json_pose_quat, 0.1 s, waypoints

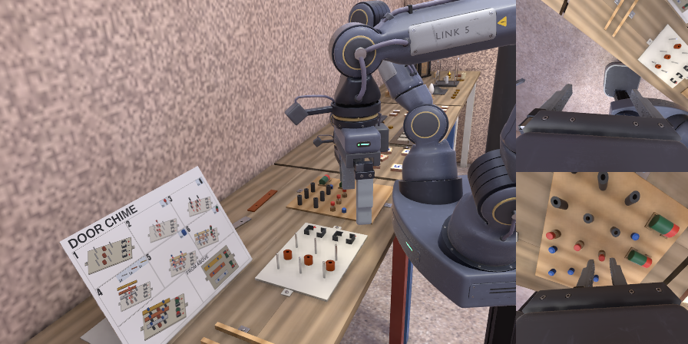R 246 -423 64, 0 0 -100, 1 -100 0, 28. L 349 303 359, 0 0 -100, 0 -100 0, 110. Base. Camera 464 883 651, 5 -92 -38, -100 -2 -9
{"right": {"position": [0.246, -0.423, 0.064], "rotation": [0.002, -1.000, -0.006, 0.001], "gripper": 0.028}, "left": {"position": [0.349, 0.303, 0.359], "rotation": [0.000, -1.000, 0.000, 0.001], "gripper": 0.110}, "base": [0.000, 0.000, 0.000]}

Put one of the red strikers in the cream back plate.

{"right": {"position": [0.245, -0.423, 0.034], "rotation": [0.000, -1.000, 0.000, 0.000]}, "left": {"position": [0.350, 0.302, 0.359], "rotation": [0.000, -1.000, 0.000, 0.000]}, "base": [0.000, 0.000, 0.001]}
